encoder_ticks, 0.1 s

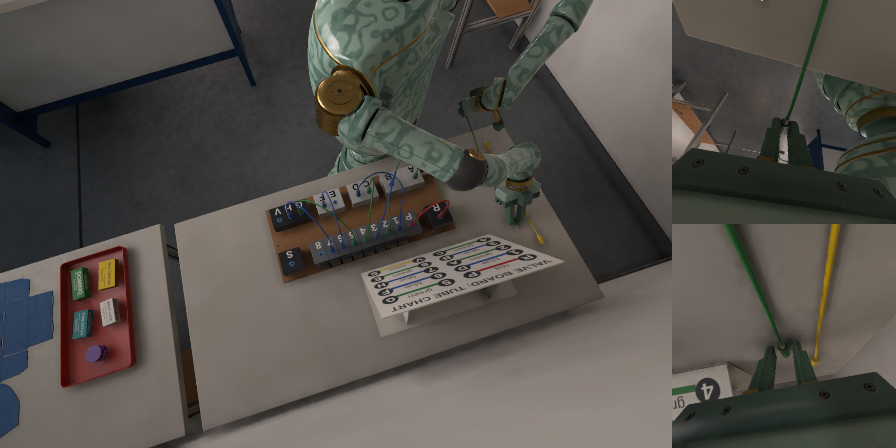R joints 88 -5 -124 65 -146 87 -82, 568 -41 836, 48 -35 -80, 59 81 0, 23. L joints 104 28 -131 125 -104 85 28, 248 189 892, -40 28 -87, -58 -82 0, 12. Torso joints 344. Base. Camera 373 -605 1801, -25 22 -94, 80 59 -7
3045,1986,639,2786,392,3032,1117,23,3230,2362,562,3473,860,3011,2371,12,344,0,0,2048

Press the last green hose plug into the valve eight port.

3048,1986,640,2786,399,3034,1110,0,3231,2362,563,3474,860,3012,2371,0,343,0,0,2048
